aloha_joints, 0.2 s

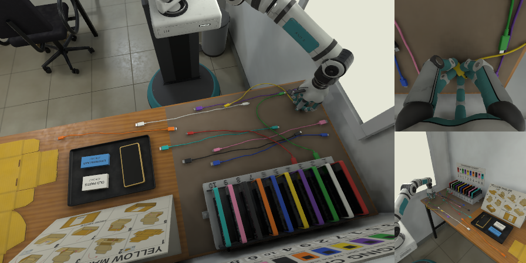R joints -39 64 45 0 71 -86, 633 458 837, 1 0 -100, -57 82 0, 23, tips 0 -22 148, 12 -3 144, 11 13 147, -10 16 147, -16 -5 146. Torso joints 595. Base. Camera 981 -56 1599, -38 6 -92, 20 98 -2
[-0.673, 1.116, 0.779, -0.001, 1.238, -1.508, 0.15, 0.000, -0.022, 0.148, 0.012, -0.003, 0.144, 0.011, 0.013, 0.147, -0.010, 0.016, 0.147, -0.016, -0.005, 0.146, 0.595, 0.000, 0.000, 0.000]

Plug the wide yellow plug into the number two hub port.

[-0.691, 1.117, 0.761, -0.051, 1.265, -1.476, 0.05, 0.000, -0.005, 0.139, -0.001, 0.000, 0.136, -0.001, -0.001, 0.136, 0.001, -0.001, 0.135, 0.002, 0.000, 0.136, 0.595, 0.000, 0.000, 0.000]
